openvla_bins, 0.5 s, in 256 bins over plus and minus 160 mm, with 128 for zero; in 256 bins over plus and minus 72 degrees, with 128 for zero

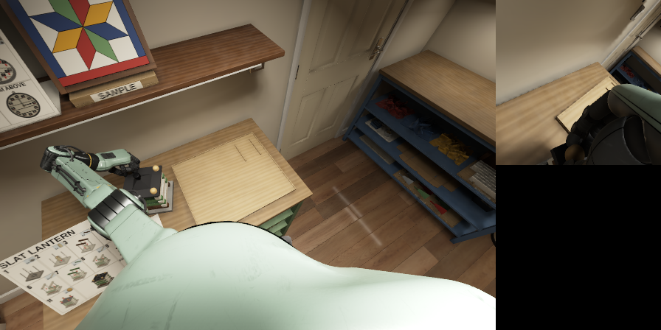R -510 26 881, 0 55 83, 69 -60 40, 15, tips 20 39 149, 31 74 150, 8 73 150, -13 52 67. Base. Camera 936, 0 -55 -83

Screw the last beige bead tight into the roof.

128 127 129 128 119 114 43 127 115 131 129 135 130 128 135 130 128 128 128 128 128 128
